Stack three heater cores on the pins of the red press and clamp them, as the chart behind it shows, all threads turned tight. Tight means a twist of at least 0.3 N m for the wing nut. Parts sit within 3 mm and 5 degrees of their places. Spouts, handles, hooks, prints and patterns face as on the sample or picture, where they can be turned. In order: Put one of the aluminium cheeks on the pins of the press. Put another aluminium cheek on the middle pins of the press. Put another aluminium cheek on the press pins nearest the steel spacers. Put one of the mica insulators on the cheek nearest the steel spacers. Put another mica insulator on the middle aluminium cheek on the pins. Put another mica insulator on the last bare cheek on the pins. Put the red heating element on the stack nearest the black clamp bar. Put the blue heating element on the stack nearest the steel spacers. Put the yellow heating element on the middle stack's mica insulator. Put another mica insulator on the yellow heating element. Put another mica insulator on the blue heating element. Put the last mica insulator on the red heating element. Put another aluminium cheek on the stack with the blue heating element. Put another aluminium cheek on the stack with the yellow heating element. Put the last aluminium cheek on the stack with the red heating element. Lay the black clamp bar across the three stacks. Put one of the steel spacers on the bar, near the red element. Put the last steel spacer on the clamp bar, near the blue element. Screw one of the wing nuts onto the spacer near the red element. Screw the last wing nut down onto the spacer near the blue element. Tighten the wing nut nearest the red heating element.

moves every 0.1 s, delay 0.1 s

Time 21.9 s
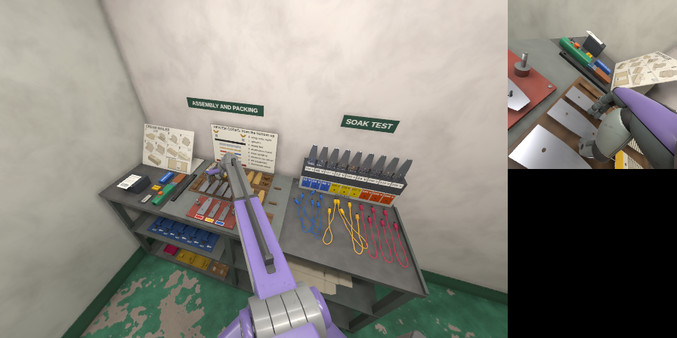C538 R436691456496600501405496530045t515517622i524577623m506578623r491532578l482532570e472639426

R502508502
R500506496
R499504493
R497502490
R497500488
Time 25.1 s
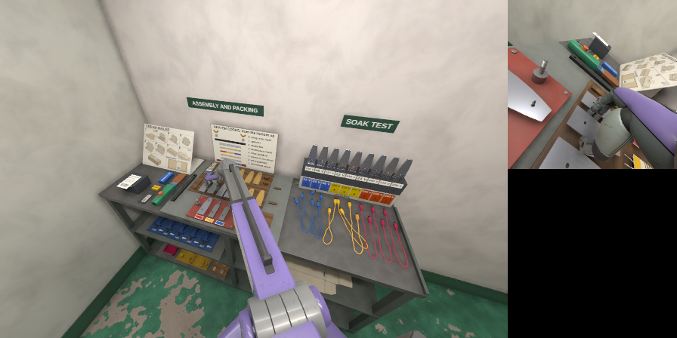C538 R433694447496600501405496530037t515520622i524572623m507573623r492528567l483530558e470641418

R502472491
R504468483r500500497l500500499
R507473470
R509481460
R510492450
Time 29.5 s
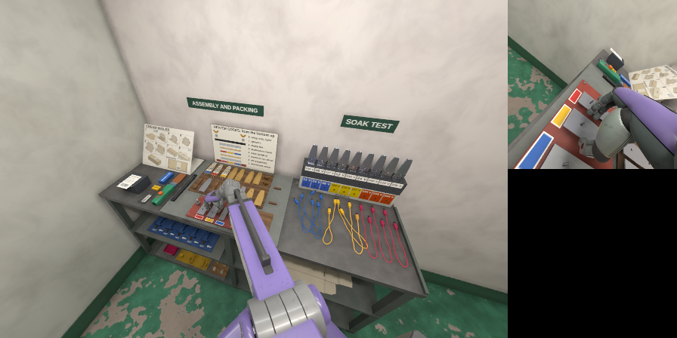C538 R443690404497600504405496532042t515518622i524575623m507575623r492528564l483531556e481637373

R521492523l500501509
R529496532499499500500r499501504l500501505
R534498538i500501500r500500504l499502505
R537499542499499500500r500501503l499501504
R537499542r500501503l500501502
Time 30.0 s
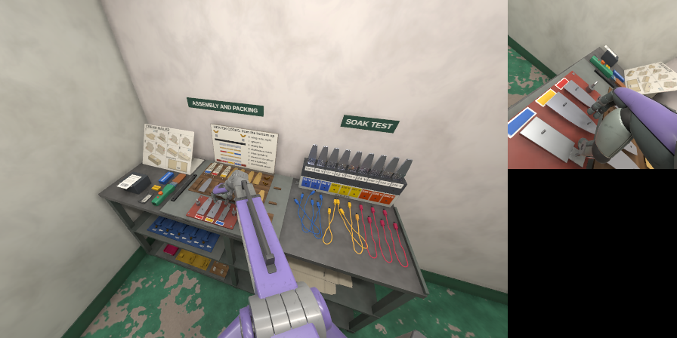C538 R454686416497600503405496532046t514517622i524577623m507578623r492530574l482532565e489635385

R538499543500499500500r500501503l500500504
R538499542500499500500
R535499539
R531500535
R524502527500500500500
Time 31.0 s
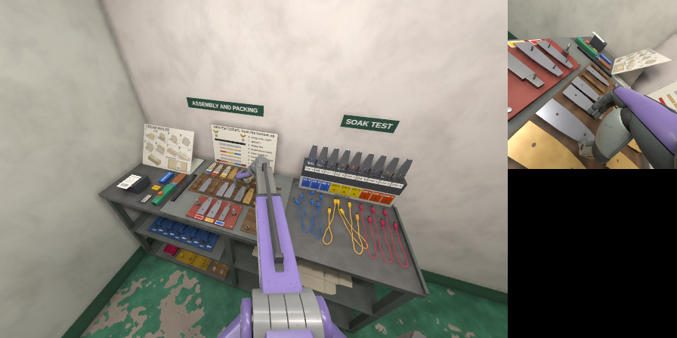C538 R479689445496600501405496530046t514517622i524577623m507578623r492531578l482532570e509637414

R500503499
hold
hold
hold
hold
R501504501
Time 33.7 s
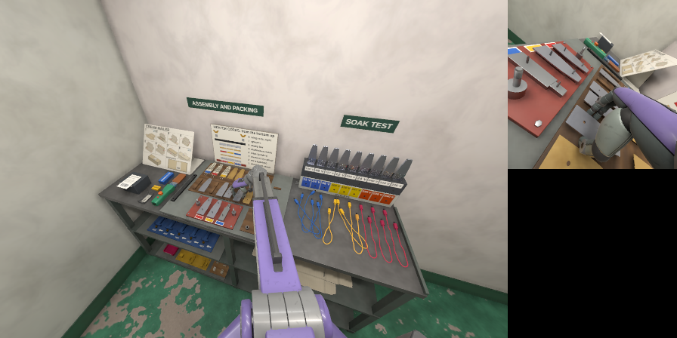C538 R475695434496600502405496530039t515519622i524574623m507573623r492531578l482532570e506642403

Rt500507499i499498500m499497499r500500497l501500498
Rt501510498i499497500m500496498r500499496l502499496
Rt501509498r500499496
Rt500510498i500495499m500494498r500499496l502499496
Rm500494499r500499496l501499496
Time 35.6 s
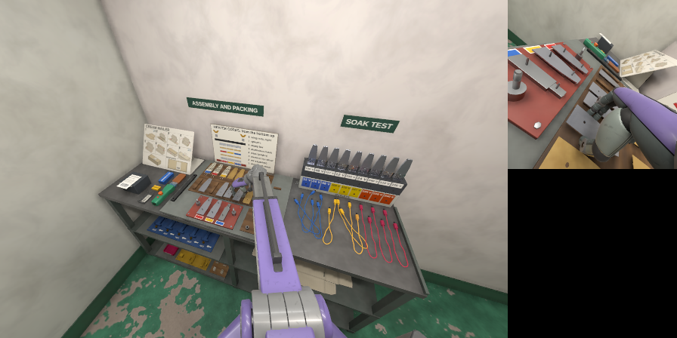C538 R474693433496600502405496530038t515520622i524573623m507573623r492528564l483531556e506640403

R497473493
R493470486
R488473475
R483481465
R478489456501499500500
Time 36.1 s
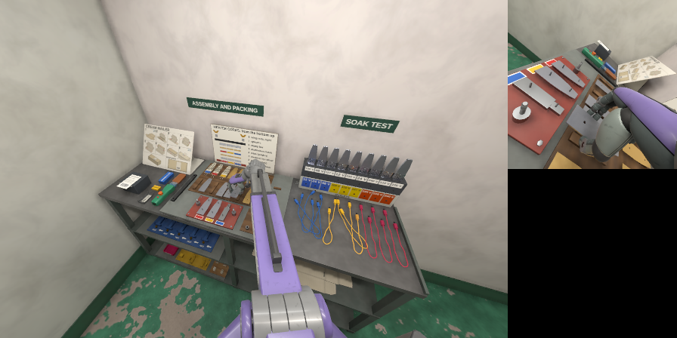C538 R470681425496600502405496530038t515520622i524573623m507573623r492528564l483531556e502630394

R475496451
R475501450501499500500
R477505454
R481509464501499500500
R487513475
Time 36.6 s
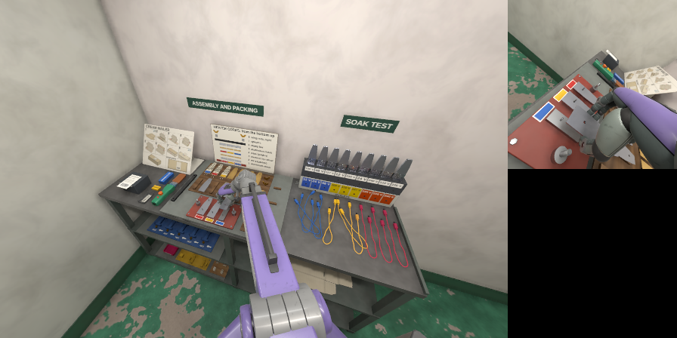C538 R459682403497600504404496529038t515520622i524573623m507573623r492528564l483531556e494631372

R493514487
R497513494
R500509499
R501507499
R501505499
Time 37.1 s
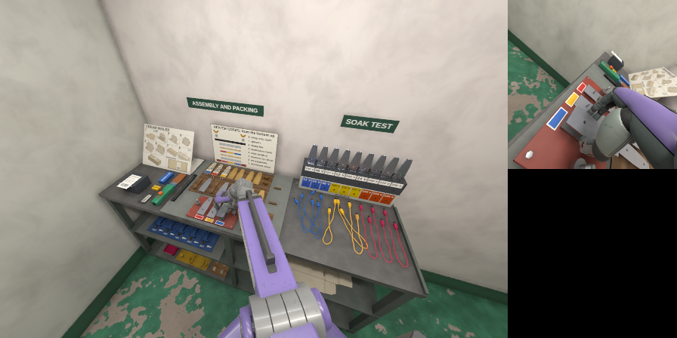C538 R457687400496600504404495529038t515520622i524573623m507573623r492528564l483531556e492635369

R501505499
hold
hold
R500499500
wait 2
R500500500501501499500
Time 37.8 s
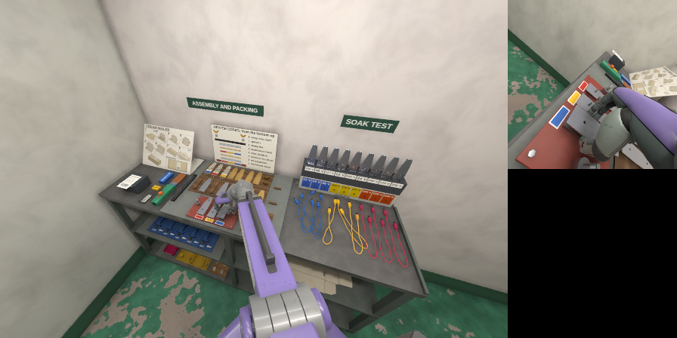C538 R457689399496600504404495529038t515520622i524573623m507573623r492528564l483531556e493636369

R500501501
R500502501
R500502501501501500500t502510498r500501499l501500501
R500502501
R500502500501500500500
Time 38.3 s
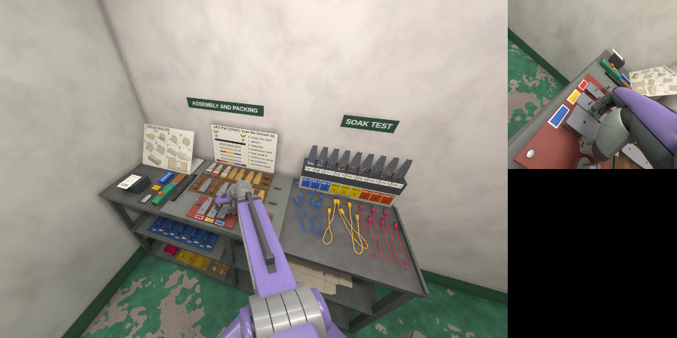C538 R457690400497600505405496530038t515520622i524573623m507573623r492528564l483531556e492637369

R500503500
R501504499
R501505499t500507499
R501506498t499503499i500497500m500497499
R500507498t499501500i500498500m500498500l501500501
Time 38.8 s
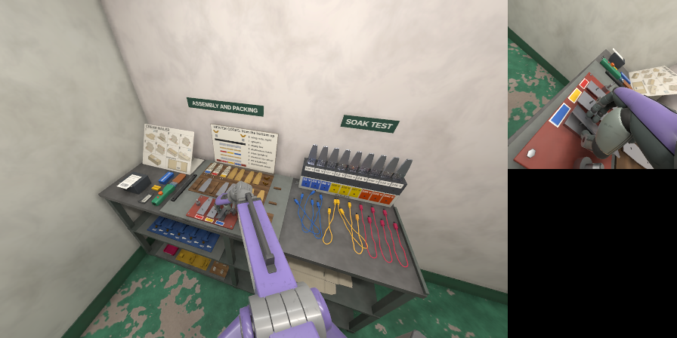C538 R457692400497600506405496530024t516530620i523569622m507567622r492529564l483531556e492639368

R501506498r500501500l501500503
R501499500500500500500
Rr500500501l500500503
Ri500498500l500500503
Rt500501500i500497500m500498500
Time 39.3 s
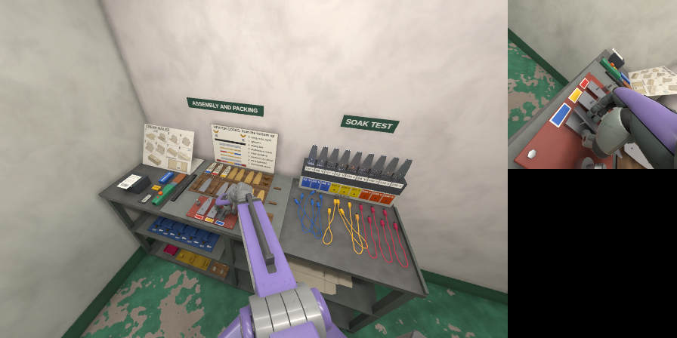C538 R457692400497600507405495530022t515530620i523569622m507567622r492529566l483531558e492639368

hold
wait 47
Rt500499501i500498500m500499500r499500501l501500502
R501499500t500495501i500502500m500504500r499500503l500501504
R501496500t500489501i500507500m500509500r500499506l500501505
R500493501t499489501i500508500m500510500r500502508l500501509
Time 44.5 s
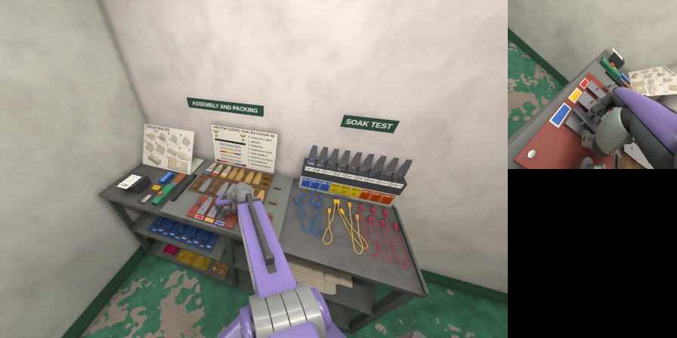C538 R457692400497600506405495530026t516528621i524569623m507568622r492529569l482531562e492639368

R500491501499501499500r500502507l500501507
R500491502498501497500l500501505
R500493505497503494500
R500496509496504491500t500499500l500501502
R500498511495506488500
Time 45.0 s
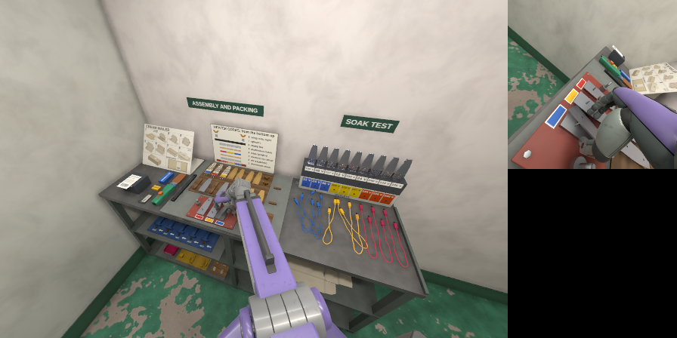C538 R457688401502600504405501533043t515519622i524576623m507577622r492531578l482532570e491635370

R500498512494506487500
R500497512494506487500
R499497512495506487500
R499497512495506487500
R499498512495506486500
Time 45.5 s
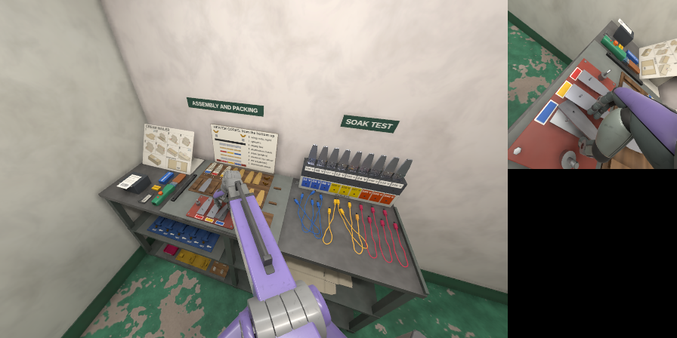C538 R458687407525596492413526541043t515518622i524576623m507577622r492531578l482533570e479630380

R500499512495506486500
R500498512496506486500
R500498512497505487500
R500498510497505489500
R501501506498503492500
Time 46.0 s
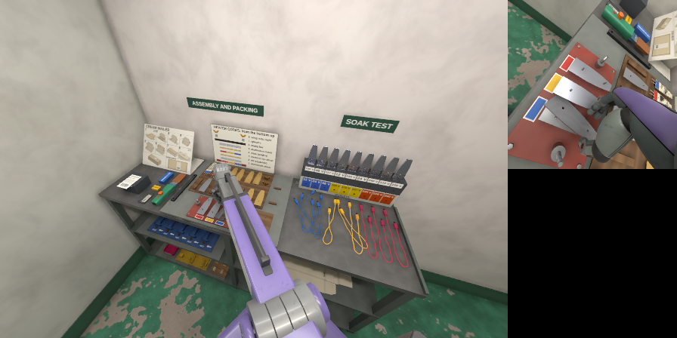C538 R458687412543589483424546546043t515518622i524576623m507577622r492531578l482533570e470628387

R503503503499502495500
hold
hold
hold
R501500499501501501500t500501500i500499500m500499500
R502500498503502503500t500503500
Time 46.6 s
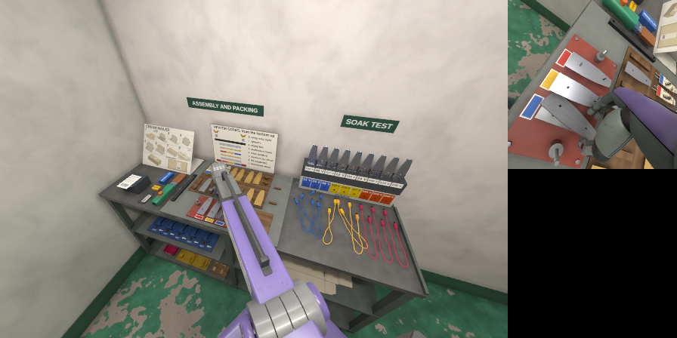C538 R459687413548585481428551547043t515518622i524576623m507577622r492531578l482533570e467629390

R503501497505503504500t501507499i500497500m500497500r500500497l501499498
R503501497505503504500t500499500i500501500m500501500r499500500l500500501
R504502497505503504500t500503500i500498500m500498500r500500499l501500500
R504503498504503504500t500497500i500501500m500500501r500500501l500501501
R504504498503502502500t500499500
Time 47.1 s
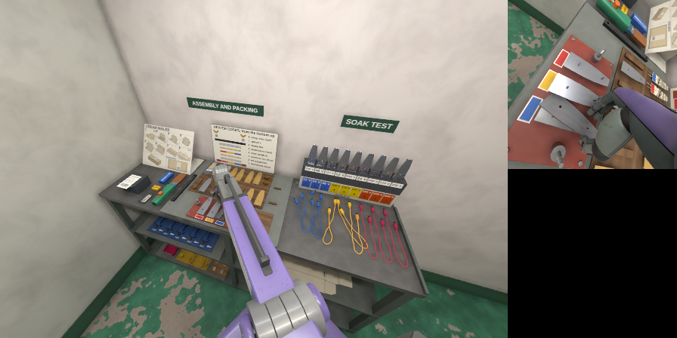C538 R460688413543589484428544554039t515521621i524575623m507576622r491531578l482532570e470629386

R503505498i500501500l500500501
R503506499
R503506499
hold
hold
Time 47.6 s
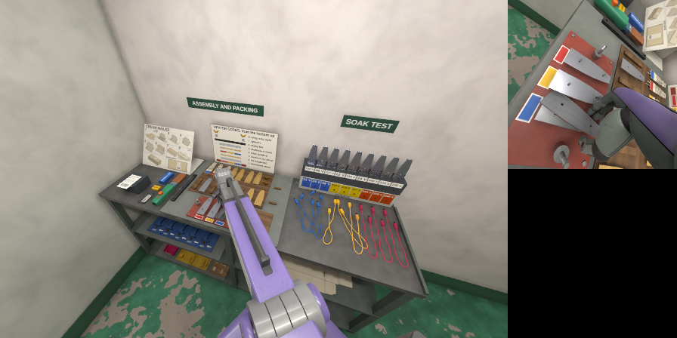C538 R461691412541590486428541556040t515521621i524575623m507575623r492531578l482532570e472632383

hold
Rt500503500i500497500m500495499
Rt500504500i500496500m500494499
Ri500496500m500494499
Rt500503500i500501500m500495500
Rt500503500m500501500
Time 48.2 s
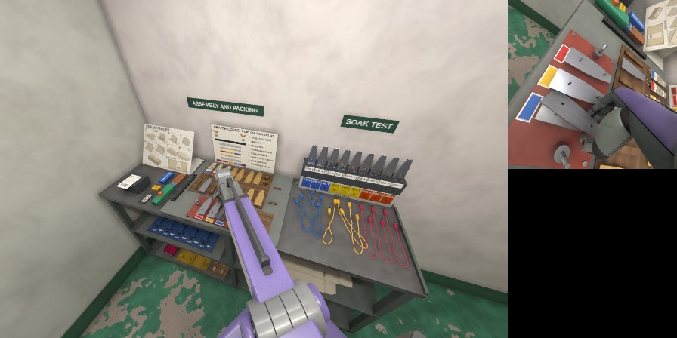C538 R461691412541590486428541556032t515524621i524573623m507570623r492531578l482532570e472632383

Ri500501500
Rt500503500
Rt500503500
Rt500501500m500499500
Rt500505499i500497500m499497500r500500498l501500499
Rm499496499r500499496l502499496
Rt500504499i500498500m500498499
Rt501506499i500497500m500497499r500499496l501499496
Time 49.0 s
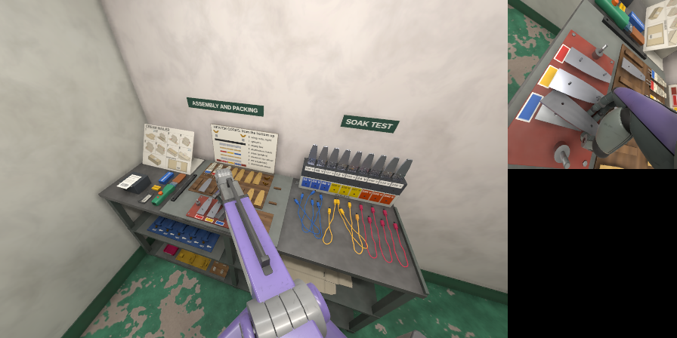C538 R461691412541590486428541556030t515527622i524573623m506570623r492531577l482532569e472632383

Rt501507498i499496499m500496499r500499496l501499496
Rt501508498r500499496l501499496
Rt501509498i499496499m500495499r500499496l501500496
Rr500499496l501500497
Ri500495500r500499496l501500497
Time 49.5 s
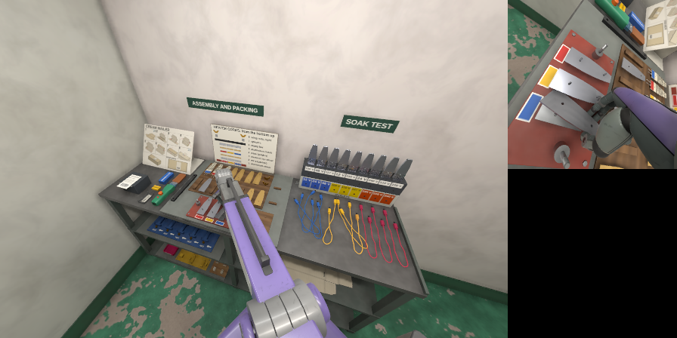C538 R461691412541590486428541556029t515528622i523572623m506570623r492529571l483530562e472632383

R501499500499500501500r500499496
R501499500498500502500m500495499r500499496l500500498
R501499500497501502500t501510497r500500496
R501499500496501502500l500501499
R501499501496500502500
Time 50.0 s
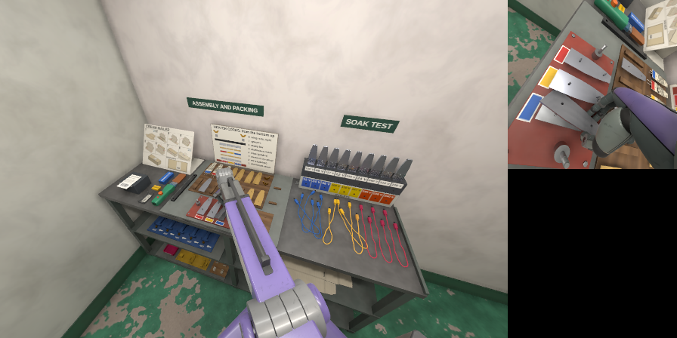C538 R461691412539591484427541555028t515528622i524572623m507570623r492528566l483530558e473632385

R501499501496499502500m500494498r500501498
R501499500497498502500i499494499
R501499500498497501500t500510497r499501498
hold
Rt500511497i500494499
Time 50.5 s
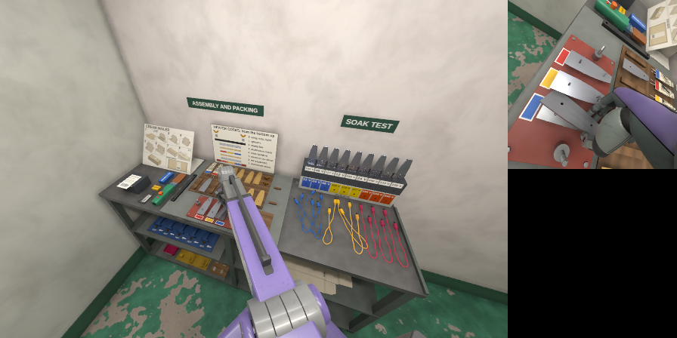C538 R461691412537591479425542551028t515528622i523572623m507569623r492529564l483531557e474632388

hold
hold
R500500499499499501500
R500500499498497501500
R501499500498496502500
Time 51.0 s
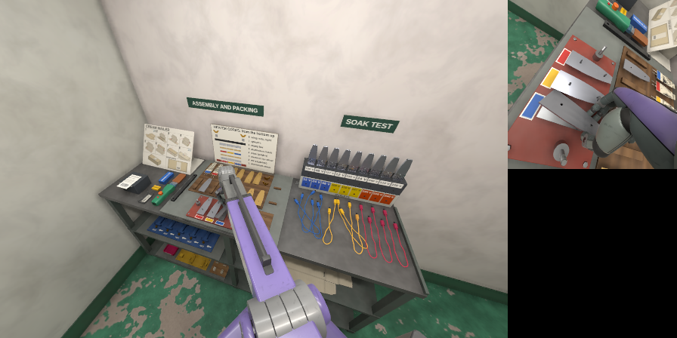C538 R461691412537591479425542550028t515528622i524572623m507570623r492529564l483531557e474632388

R501499500498495502500
R502499500499495505500
R502499500499496507500
R503499500499497509500
R502499500500498509500
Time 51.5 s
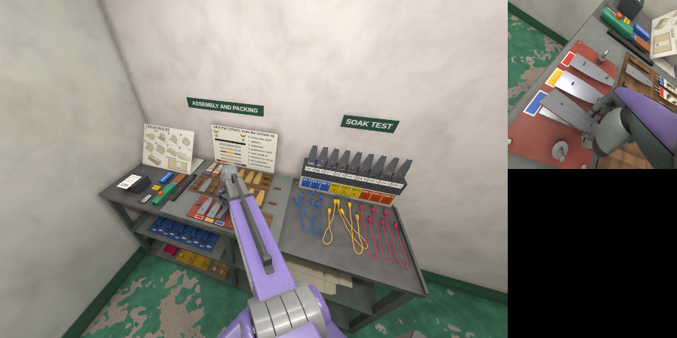C538 R462691412533592479419539543028t515528622i524572623m507570623r492529564l483531557e477632390

R502499500501498510500t502512496m499494498
R502498499501498511500
R503499499501497512500
R503499499502496512500
R503499499503496512500
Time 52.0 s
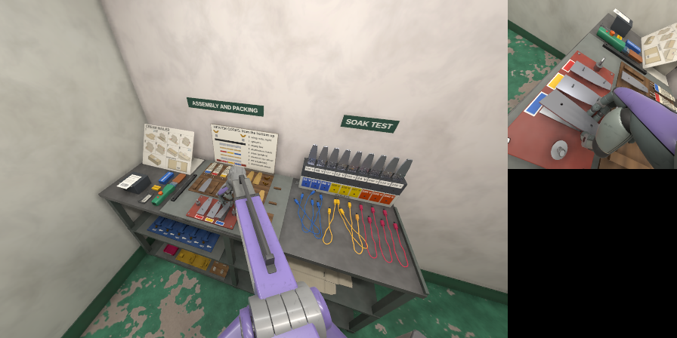C538 R462691412518597481411524540028t515528622i524572623m506569623r492529564l483531557e485634390

R503499499503496511500
R503499499503496511500
R502499499503496511500
R502500499502497510500
R501500499502497508500
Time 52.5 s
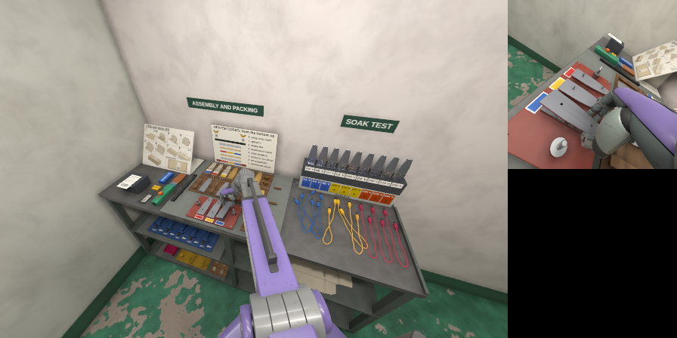C538 R462691412500599487406505534028t515528622i524572623m506569623r492529564l483531557e494637388

R501500500502498506500
R501499500502498505500
R501500499501498505500
R501500499501498504500
hold
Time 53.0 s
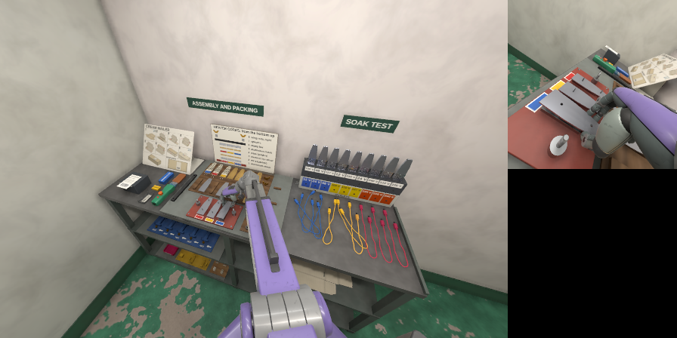C538 R462691412489599489405493530028t515528622i524572623m506569623r492529564l483531557e499640388

R501499500
Rt500511497i499494499
hold
hold
R500500499501500500500
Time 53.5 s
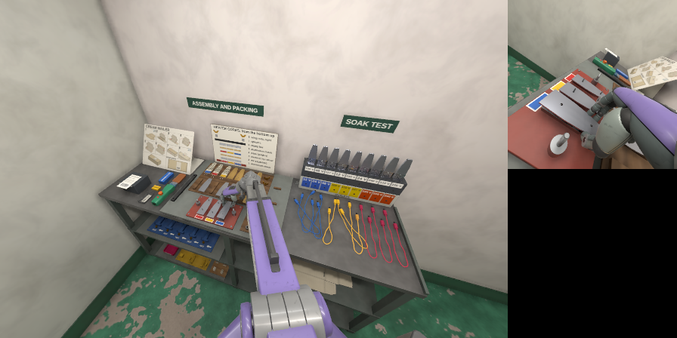C538 R462691412489599490405492529028t515528622i523572623m506569623r492529564l483531557e499640388

hold
R500501499502500499500
R501501499503500499500
R501502499503500499500
R501503499502500499500
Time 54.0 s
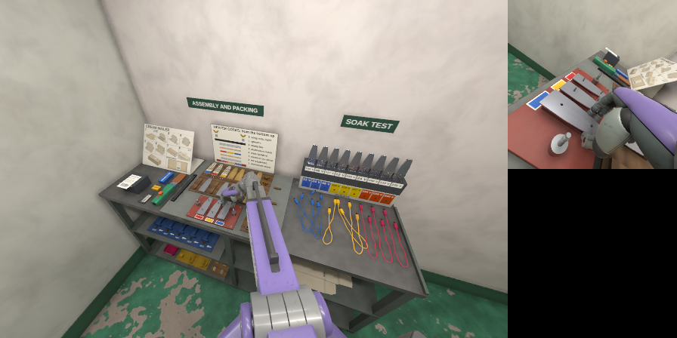C538 R462692412490599493405492529028t515528622i523572623m506569623r492529564l483531557e499641386

R500505500502500499500
R500505500502500499500
R500504499502500500500
hold
hold
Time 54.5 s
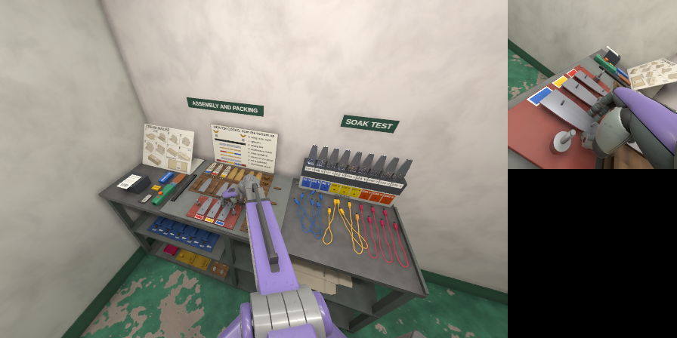C538 R462694412490599496405492529028t515528622i523572623m506569622r492529564l483531557e498642385

hold
R500499500t500506499i500497500m500497500r500500499
R499499501t499500500i500501500m500501500r500500499l501500500
Rt500499500r499500500l499500500
R500499500r499500500l499500500
R500492499t500499500i500501500m500501500r500501500l500500501
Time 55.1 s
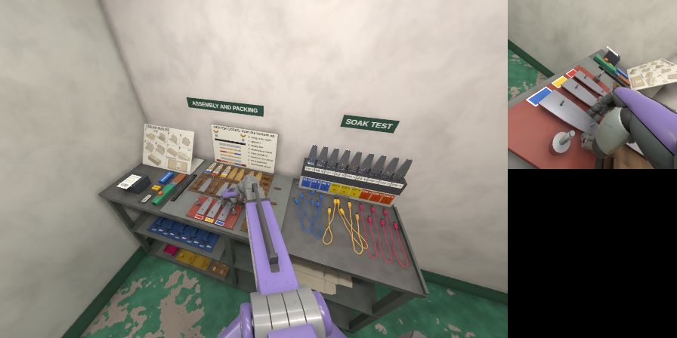C538 R462694412490599496405492529031t515526622i523573623m506570623r491529564l482531556e498642385

R501485500i500502500r501500500l501500500
R503482504t500495500i500505500m500505500l501500501
R508485510501500499500t500492500i500506500m500506500r500500503l501500505
R515489522502500499500i500504500m500505500l500500509
R523493532503501499500i500501500r499501509l500500506
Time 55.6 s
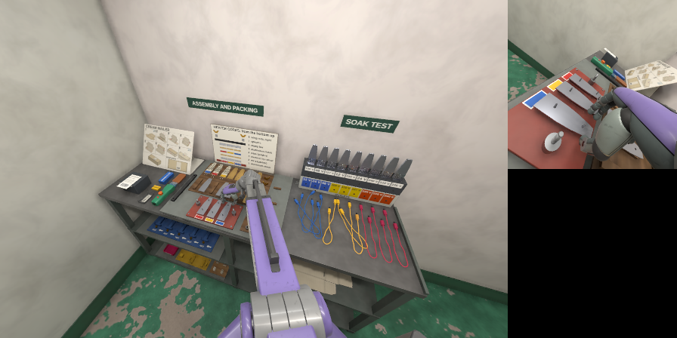C538 R465687416491600498405492529044t514519622i523579623m506577623r492529568l482531561e500637388

R529497542503501498500i500499500m500501500r499501507l500501508
R533498548504500498500i500498500r499501507
R535499551504500497500r500501503l500502505
R536499551504501497500r500501502l500501502
R536499551505501497500l500501502
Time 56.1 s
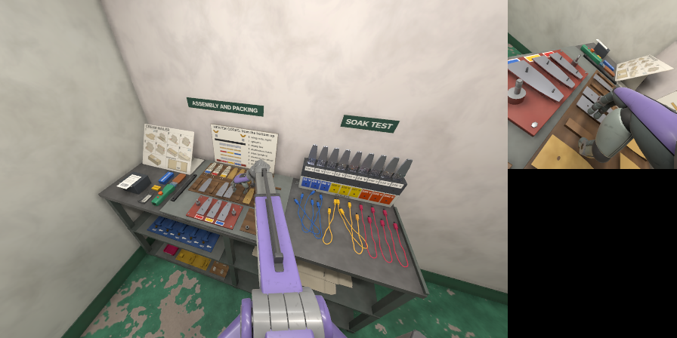C538 R478687437494600502405494529045t514518622i523578623m506577623r491531577l482532569e509636404

R535498550505500498500
R535498550505500498500
R535499550504501498500
R534499549504501498500
R532499546505501497500
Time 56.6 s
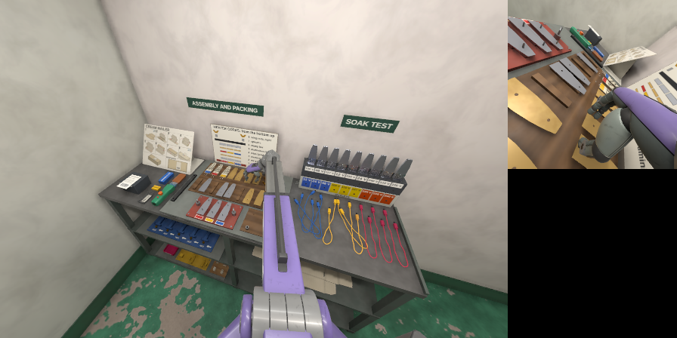C538 R495687462497600509405495529045t514518622i523577623m506577623r491531578l482532570e522635425

R527500538
R521503529503500498500
R512505517502500499500
R505507507
R501507501
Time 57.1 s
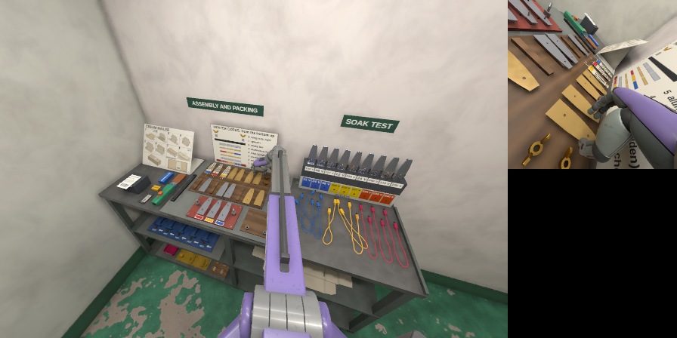C539 R505692474500599513405496531045t514518622i523577623m506577623r491531578l482532570e530640437

R500506499
hold
R500501499
hold
hold
hold
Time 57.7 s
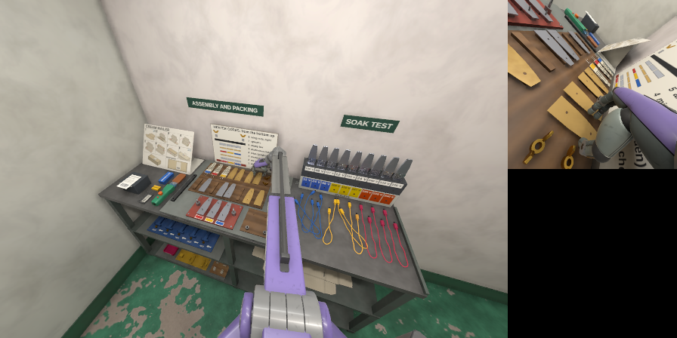C539 R505694474500599514405496531045t514518622i523577623m506577623r491531578l482532570e530643437

hold
hold
R499498499
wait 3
R500502499498500501500
R500506499496500501500
R500508499496500501500
R500509499
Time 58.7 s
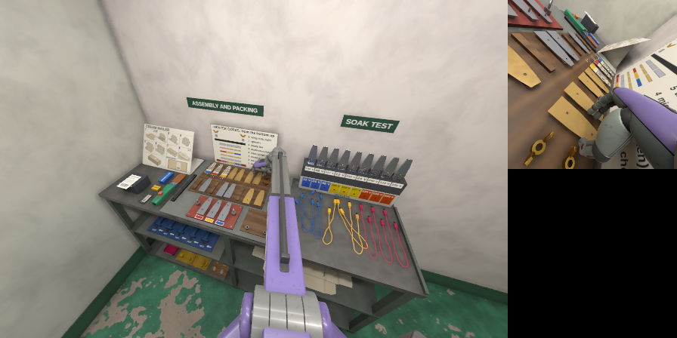C539 R505696474499599511405496531045t514518622i523577623m506577623r491531578l482532570e530644439

R499507497499500500500
R498505494498500500500
R497502490497500500500
R497500488497500501500
R497499487497500501500
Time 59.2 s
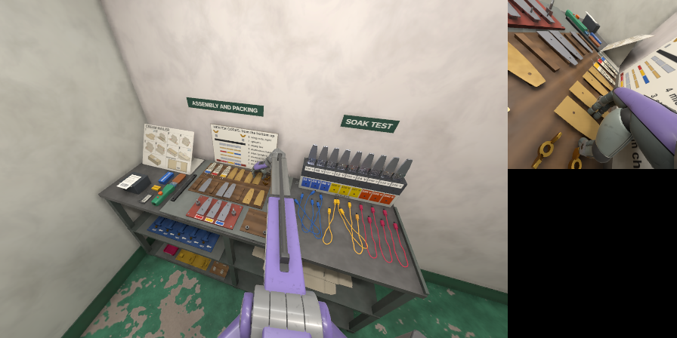C539 R504699472499600507405497531045t514518622i523577623m506577623r491531578l482532570e530646438

R497499487496500501500
R496500488496500500500
R496501490497500500500
R498501493498500500500
hold
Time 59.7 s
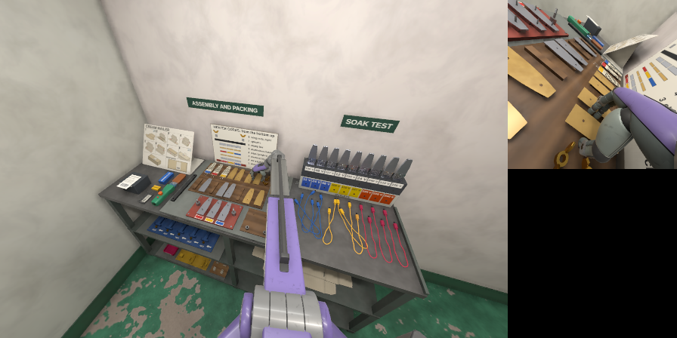C539 R502699466498600502405498531045t514518622i523577623m506577623r491531578l482532570e528646435

Rt501499500
Rt502501500i500498500m500498500
Ri500499500m500499500
Rt501502500i500499500m500499500r500499498l501500499
Rt501502500m500499500r500499497l501499498
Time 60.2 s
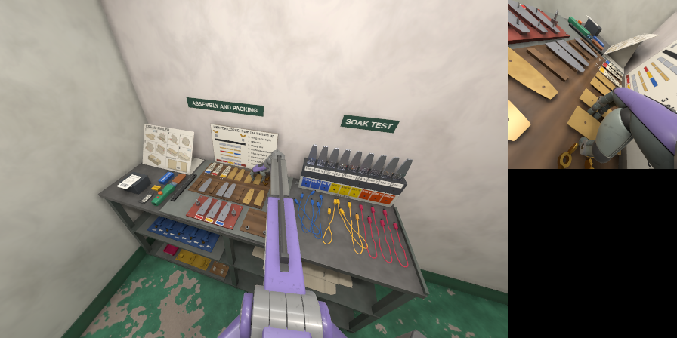C539 R502699465498600501405498531043t514519622i523576623m506576623r491531577l482532569e528646435

Ri500499500r500499496
Rt501502500l501500498
hold
Rt501502500r500500498
Rm500499500
Rt501502500i500499500
hold
